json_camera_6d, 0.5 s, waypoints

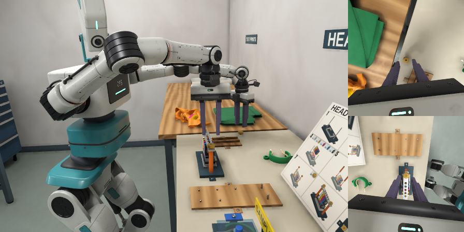R 130 53 850, 6 95 30, -99 2 14, 37. L 343 38 1239, 6 95 30, 44 24 -86, 44. Base. Camera 489, -6 -95 -30
{"right": {"position": [0.130, 0.053, 0.850], "rotation": [-0.128, 0.309, -0.942, -0.990, 0.016, 0.140], "gripper": 0.037}, "left": {"position": [0.343, 0.038, 1.239], "rotation": [0.894, -0.184, 0.409, 0.444, 0.244, -0.862], "gripper": 0.044}, "base": [0.000, 0.000, 0.000]}

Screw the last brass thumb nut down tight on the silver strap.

{"right": {"position": [0.129, 0.053, 0.850], "rotation": [-0.128, 0.308, -0.943, -0.990, 0.015, 0.139], "gripper": 0.037}, "left": {"position": [0.345, 0.077, 1.251], "rotation": [0.894, -0.184, 0.408, 0.444, 0.244, -0.862], "gripper": 0.044}, "base": [0.000, 0.000, 0.000]}
